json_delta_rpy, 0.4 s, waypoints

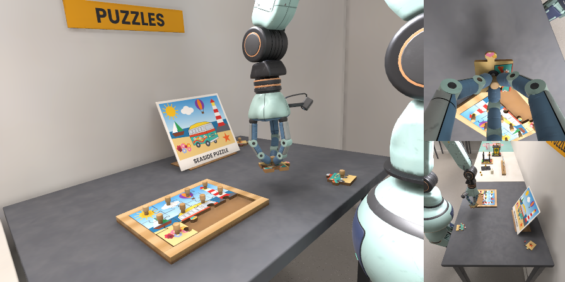R 257 -71 95, -5 5 -100, -11 99 5, 8, tips 0 -12 146, 11 6 146, -10 5 146. Base. Camera 53 515 292, 51 -83 -23, -86 -51 -8

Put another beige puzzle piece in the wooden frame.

{"arm": {"position": {"x": 18.9, "y": 41.5, "z": 4.0}, "rotation": {"roll": -0.3, "pitch": 0.0, "yaw": -33.9}, "grip": 0.00, "thumb": {"thumb_x": 0.0, "thumb_y": 7.8, "thumb_z": -3.6}, "index": {"index_x": -10.1, "index_y": -5.4, "index_z": -5.4}, "middle": {"middle_x": 10.1, "middle_y": -5.3, "middle_z": -5.5}}, "base": {"forward": -0.2, "left": 0.2, "turn_left": 0.0}}
